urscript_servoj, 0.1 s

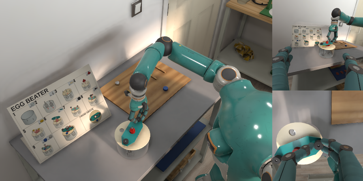R joints 98 69 -65 110 -80 94 25, 455 -198 141, 0 1 -100, -78 -62 0, 15, tips 0 -16 145, 12 16 146, -12 16 146. L joints 24 41 18 117 -69 66 -135, 453 196 197, 36 -93 -7, -93 -37 0, 126, tips 0 75 145, 12 -74 147, -12 -74 147. Torso joints 449. Base. Camera 574 609 1170, -9 -69 -72, -99 14 0
servoj([1.7163, 1.2109, -1.1352, 1.9120, -1.3945, 1.6489, 0.4323]) # right
rq_move(225) # right
set_thumb([0.000, -0.016, 0.145]) # right
set_index([0.012, 0.016, 0.146]) # right
set_middle([-0.012, 0.016, 0.146]) # right
servoj([0.4240, 0.7128, 0.3074, 2.0385, -1.2093, 1.1544, -2.3611]) # left
rq_move(0) # left
set_thumb([0.000, 0.075, 0.145]) # left
set_index([0.012, -0.074, 0.147]) # left
set_middle([-0.012, -0.074, 0.147]) # left
set_torso([0.449])
set_base([0.000, 0.000, 0.0000])

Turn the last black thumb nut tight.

servoj([1.7267, 1.2167, -1.1508, 1.9088, -1.3931, 1.6394, 0.9374]) # right
rq_move(254) # right
set_thumb([0.000, -0.009, 0.142]) # right
set_index([0.012, 0.009, 0.144]) # right
set_middle([-0.012, 0.010, 0.144]) # right
set_base([0.000, 0.000, -0.0001])
